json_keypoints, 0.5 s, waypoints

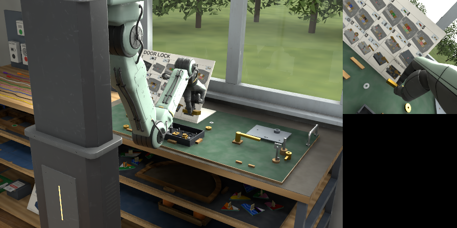R 662 89 88, 0 0 -100, 99 13 0, 0, tips 21 44 148, 22 67 150, 8 54 75, -14 52 68. Base. Camera -800 -758 735, 78 51 -37, 55 -83 1
{"arm": {"points": [661.6, 89.2, 208.2, 652.3, 87.8, 88.1, 672.1, 90.3, 88.2], "thumb": [20.8, 44.3, 148.1], "index": [21.8, 66.6, 149.9], "middle": [8.2, 53.7, 75.4], "ring": [-13.5, 51.7, 67.7]}, "base": [0.0, 0.0, 0.000]}

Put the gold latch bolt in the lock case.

{"arm": {"points": [673.3, 90.0, 229.0, 666.2, 87.2, 108.8, 683.8, 96.7, 109.2], "thumb": [26.9, 74.3, 135.1], "index": [27.7, 37.1, 135.9], "middle": [8.2, 53.7, 75.2], "ring": [-13.5, 51.8, 67.7]}}
